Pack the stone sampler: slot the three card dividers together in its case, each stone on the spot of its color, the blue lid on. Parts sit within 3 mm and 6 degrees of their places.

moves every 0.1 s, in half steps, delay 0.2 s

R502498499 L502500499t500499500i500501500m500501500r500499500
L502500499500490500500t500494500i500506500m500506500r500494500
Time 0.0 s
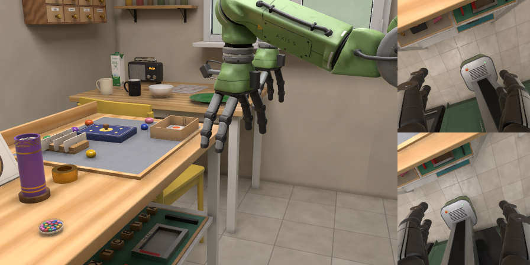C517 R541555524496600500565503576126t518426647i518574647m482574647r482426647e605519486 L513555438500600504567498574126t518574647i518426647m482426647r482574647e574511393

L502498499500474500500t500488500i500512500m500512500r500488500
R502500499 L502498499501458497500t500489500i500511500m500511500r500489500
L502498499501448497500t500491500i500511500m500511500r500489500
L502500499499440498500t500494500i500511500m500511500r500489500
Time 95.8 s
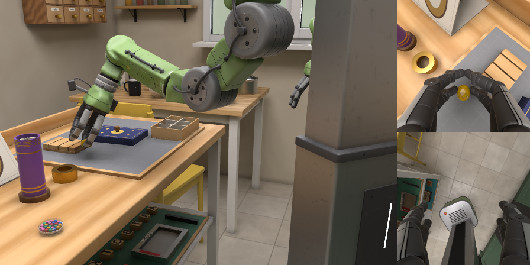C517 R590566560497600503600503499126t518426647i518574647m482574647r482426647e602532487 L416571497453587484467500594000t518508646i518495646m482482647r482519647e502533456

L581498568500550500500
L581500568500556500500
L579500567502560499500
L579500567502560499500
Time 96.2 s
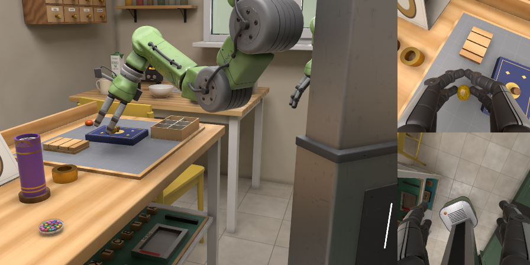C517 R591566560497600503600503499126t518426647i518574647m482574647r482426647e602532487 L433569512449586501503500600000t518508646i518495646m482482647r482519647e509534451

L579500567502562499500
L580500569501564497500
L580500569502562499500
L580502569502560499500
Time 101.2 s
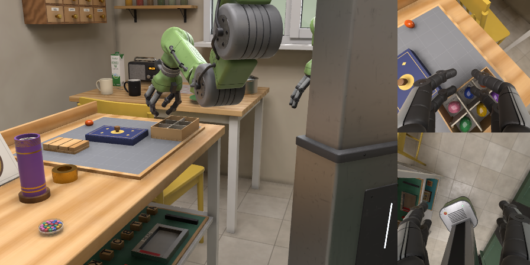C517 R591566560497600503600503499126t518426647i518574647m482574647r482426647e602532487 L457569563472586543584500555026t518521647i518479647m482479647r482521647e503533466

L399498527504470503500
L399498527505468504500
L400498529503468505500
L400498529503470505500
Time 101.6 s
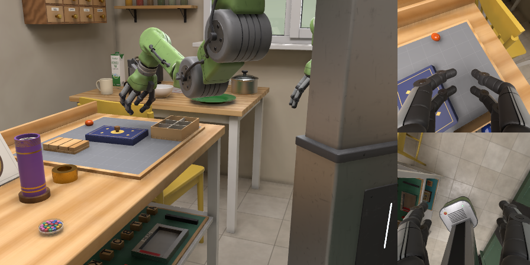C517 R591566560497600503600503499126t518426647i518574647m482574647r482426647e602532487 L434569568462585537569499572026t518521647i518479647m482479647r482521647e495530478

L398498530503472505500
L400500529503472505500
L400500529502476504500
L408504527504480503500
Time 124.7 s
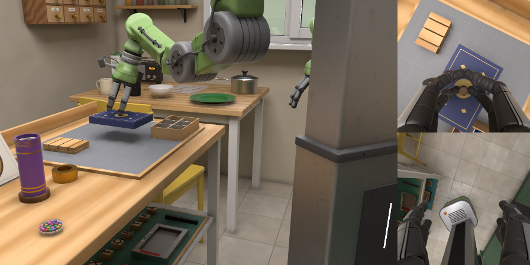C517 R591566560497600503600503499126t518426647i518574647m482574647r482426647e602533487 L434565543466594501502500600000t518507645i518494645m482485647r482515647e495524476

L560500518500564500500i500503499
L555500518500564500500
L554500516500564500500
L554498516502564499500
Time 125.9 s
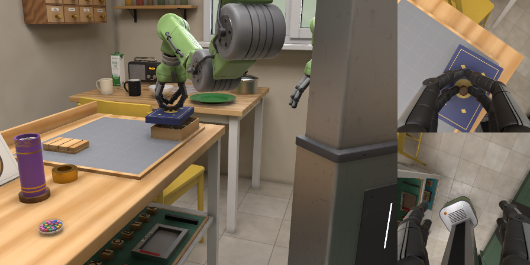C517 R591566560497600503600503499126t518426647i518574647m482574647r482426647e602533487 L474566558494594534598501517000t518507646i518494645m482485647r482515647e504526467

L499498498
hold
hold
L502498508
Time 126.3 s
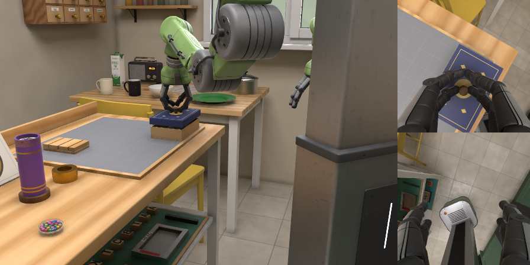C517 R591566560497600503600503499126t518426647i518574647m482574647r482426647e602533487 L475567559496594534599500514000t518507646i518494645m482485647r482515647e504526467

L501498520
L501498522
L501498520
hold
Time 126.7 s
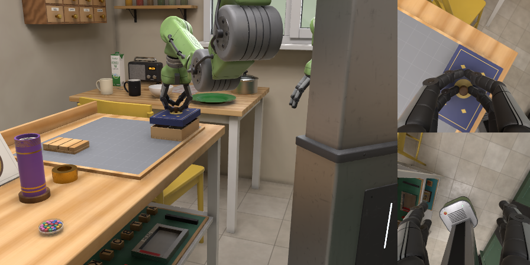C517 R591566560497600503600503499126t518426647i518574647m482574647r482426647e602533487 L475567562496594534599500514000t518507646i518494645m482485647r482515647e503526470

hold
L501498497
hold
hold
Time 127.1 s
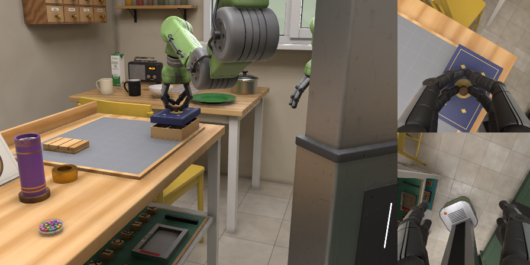C517 R591566560497600503600503499126t518426647i518574647m482574647r482426647e602533487 L475567564496594534599500514000t518507646i518494645m482485647r482515647e503525471

hold
L499502498
L498506496
L500510496
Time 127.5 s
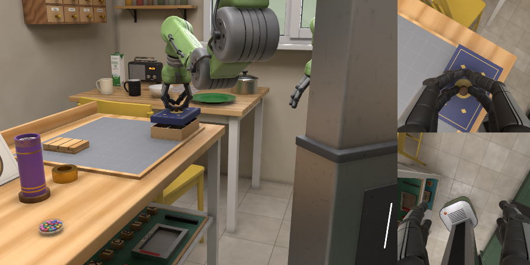C517 R591566560497600503600503499126t518426647i518574647m482574647r482426647e602533487 L475567564496594534599500514000t518507646i518494645m482485647r482515647e503526471

L501510497
L501510497
L501510497
L501512497
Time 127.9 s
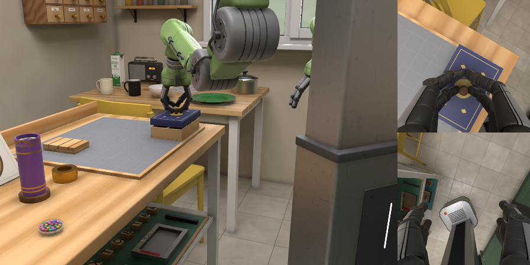C517 R591566560497600503600503499126t518426647i518574647m482574647r482426647e602533487 L475569564496594534599500514000t518507646i518494645m482485647r482515647e503526471

L501516497
L501498497500500500500
hold
hold
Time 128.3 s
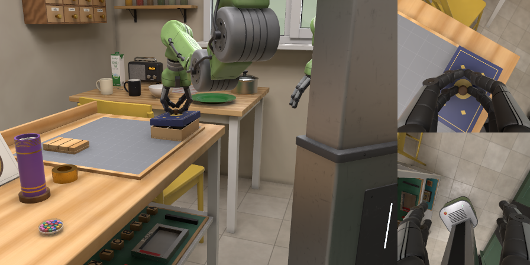C517 R591566560497600503600503499126t518426647i518574647m482574647r482426647e602533488 L475569564495594534599500514000t518507646i518494645m482484647r482514646e503526471

hold
hold
hold
hold
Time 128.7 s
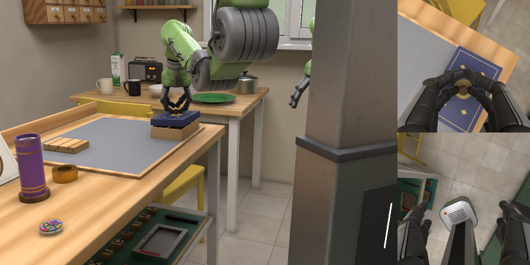C517 R591566560497600503600503499126t518426647i518574647m482574647r482426647e602533487 L475569564496594534599500514000t518507646i518494645m482485647r482515646e503526471

hold
L500490496
L499482489
L498486479
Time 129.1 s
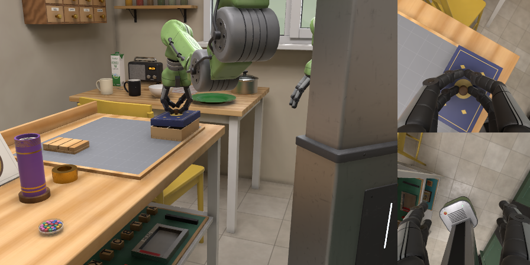C517 R591566560497600503600503499126t518426647i518574647m482574647r482426647e602533487 L475569564495594534599500514000t518507646i518494645m482485647r482515646e503526471

L497496470500502500500
L499498478
hold
hold
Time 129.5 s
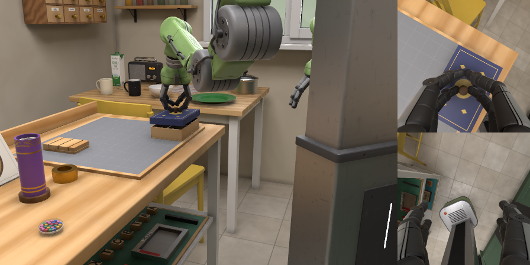C517 R591566560497600503600503499126t518426647i518574647m482574647r482426647e602533487 L475567559496594534599500513000t518507646i518494645m482485647r482515647e504527467

hold
hold
hold
hold
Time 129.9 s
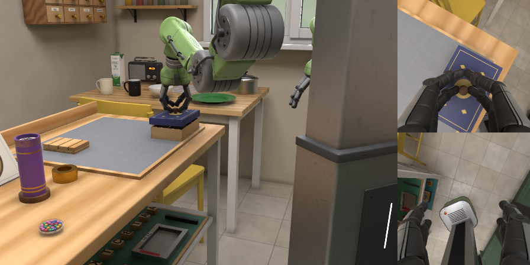C517 R591566560497600503600503499126t518426647i518574647m482574647r482426647e602533487 L475567559496594534599500513000t518507646i518494645m482485647r482515647e504526467

L501502497
L501506497498502501500
L501510497
L502510499
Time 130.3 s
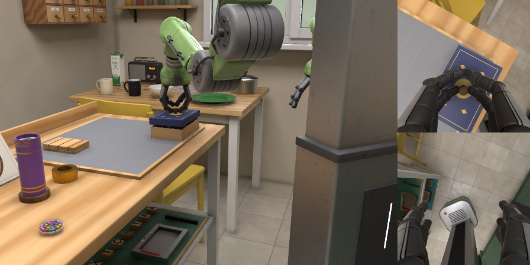C517 R591566560497600503600503499126t518426647i518574647m482574647r482426647e602533487 L475568559496594534599500513000t518507646i518494645m482485647r482515647e504527467

L502510499
L501508497
L501508497
L499508498
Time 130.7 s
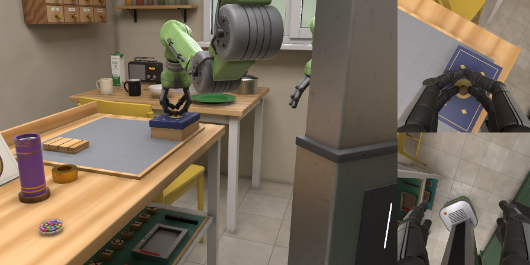C517 R591566560497600503600503499126t518426647i518574647m482574647r482426647e602533487 L475570559496594533599500512000t518507646i518494645m482485647r482515647e504527467

L499510498
L501510497
L501510497
L501508497
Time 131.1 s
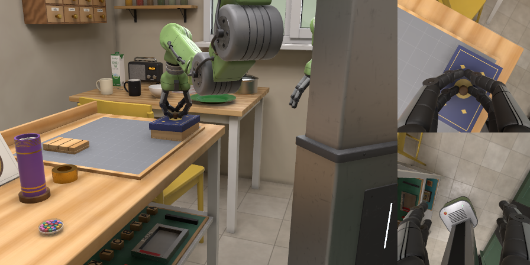C517 R591566560497600503600503499126t518426647i518574647m482574647r482426647e602533487 L475572559496594533599500512000t518507646i518494645m482485647r482515647e504528467

hold
L501502497
hold
hold
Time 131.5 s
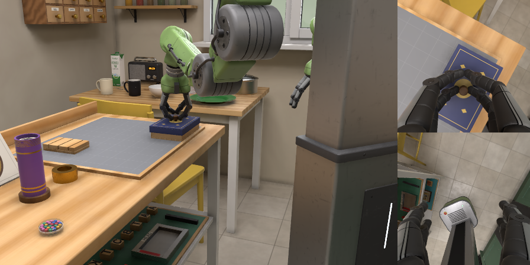C517 R591566560497600503600503499126t518426647i518574647m482574647r482426647e602533487 L475573559496594533599500512000t518507646i518494645m482485647r482515647e504528467

Lt500499499i500501499m500505498r500495498
Lt500505500i500495500m500501499r500500499
Lt500511501i500488501m500496500r500504500
Lt500513501i500486501m500494500r500506500
Lm500494500r500506500
Lm500494501r500506501
Lm500495501r500505501
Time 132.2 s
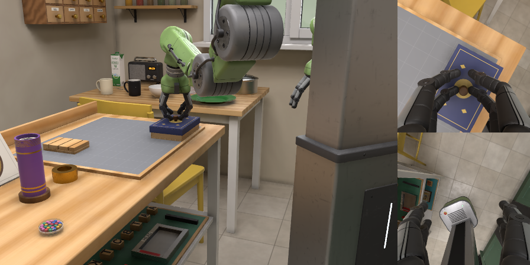C517 R591566560497600503600503499126t518426647i518574647m482574647r482426647e602533487 L475574559496594533599500512021t518519647i518482646m482482646r482518646e504528467

Lm500495501
L500496500r500504501
L500486500
L502466495m500499501r500501501
L503446489m500502500r500498500
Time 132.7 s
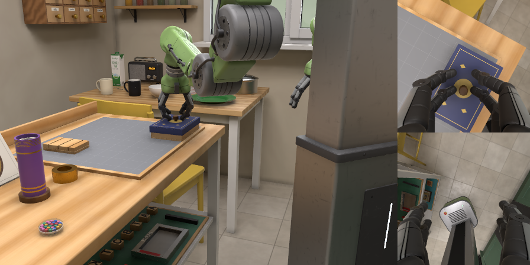C517 R591566560497600503600503499126t518426647i518574647m482574647r482426647e602533487 L475573559496594533599500512026t518521647i518479646m482477647r482523647e504528467

L507432478
L512426462
L514436458
L511454465m500501500
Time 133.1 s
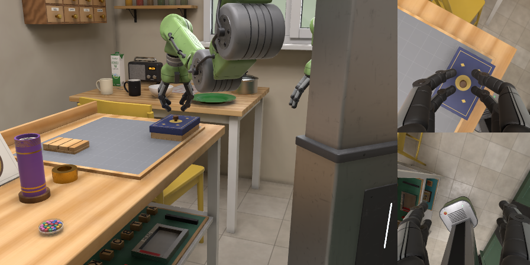C517 R591566560497600503600503499126t518426647i518574647m482574647r482426647e602533487 L476561556495594534599500512026t518521647i518479646m482478647r482522647e505524464

L506472477
L503490489
L501498497
hold
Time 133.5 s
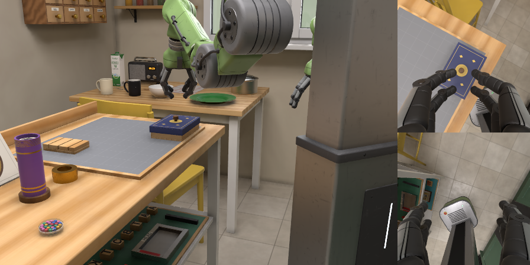C517 R591566560497600503600503499126t518426647i518574647m482574647r482426647e602533488 L478552549496594534599500512026t518521647i518479646m482479647r482522647e506523461

hold
hold
hold
hold
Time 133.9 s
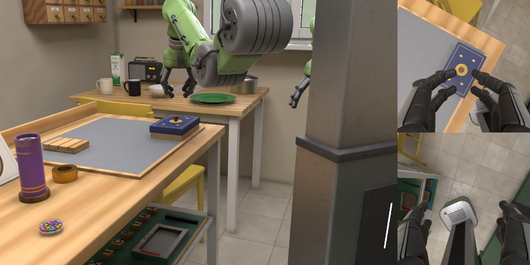C517 R591566560497600503600503499126t518426647i518574647m482574647r482426647e602533487 L478553549496594533599500512026t518521647i518479646m482479647r482522647e506522461

hold
hold
hold
hold
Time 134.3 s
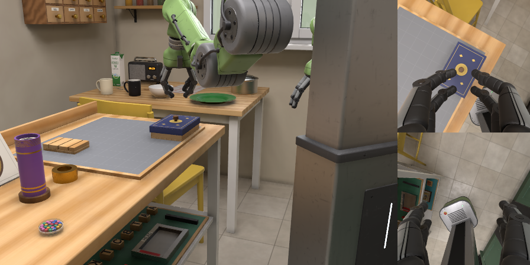C517 R591566560497600503600503499126t518426647i518574647m482574647r482426647e602533488 L478553549496594533599500512026t518521647i518479646m482479647r482522647e506522462

hold
hold
hold
hold
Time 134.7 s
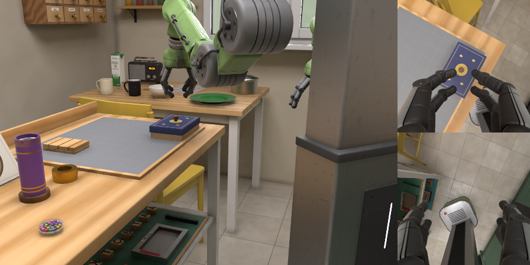C517 R591566560497600503600503499126t518426647i518574647m482574647r482426647e602533487 L478553549496594533599500512026t518521647i518479646m482479647r482522647e506522462

done
